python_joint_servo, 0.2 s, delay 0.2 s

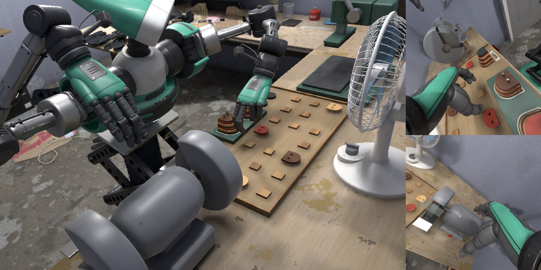R joints 144 78 -77 109 -84 105 -149, 421 -347 290, -1 0 -100, 100 0 -1, 96, tips 15 -12 123, 21 106 124, 4 106 125, -13 107 122, -28 104 102. L joints 121 50 -94 110 124 -62 -34, 451 48 83, -1 -2 -100, 0 100 -2, 63, tips 15 -7 124, 24 -85 126, 7 -86 125, -10 -40 63, -22 -39 57. Torso joints 156. Base. Camera 919 -663 637, -56 61 -57, 78 62 -11
right.servo_j([2.512, 1.369, -1.346, 1.901, -1.466, 1.833, -2.596])
right.gripper.move(0.096)
right.move_thumb(0.015, -0.012, 0.123)
right.move_index(0.021, 0.106, 0.124)
right.move_middle(0.004, 0.106, 0.125)
right.move_ring(-0.013, 0.107, 0.122)
right.move_little(-0.028, 0.104, 0.102)
left.servo_j([2.105, 0.869, -1.640, 1.916, 2.166, -1.089, -0.596])
left.gripper.move(0.063)
left.move_thumb(0.015, -0.007, 0.124)
left.move_index(0.024, -0.085, 0.126)
left.move_middle(0.007, -0.086, 0.125)
left.move_ring(-0.010, -0.040, 0.063)
left.move_little(-0.022, -0.039, 0.057)
torso.move(0.156)
base.move(0.000, 0.000, 0.000)

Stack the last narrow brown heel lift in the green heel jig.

right.servo_j([2.514, 1.368, -1.344, 1.899, -1.465, 1.836, -2.596])
left.servo_j([2.024, 0.654, -1.645, 1.514, 2.197, -1.148, -0.799])
left.gripper.move(0.064)
left.move_index(0.024, -0.086, 0.125)
left.move_ring(-0.010, -0.040, 0.065)
left.move_little(-0.022, -0.039, 0.059)
torso.move(0.155)
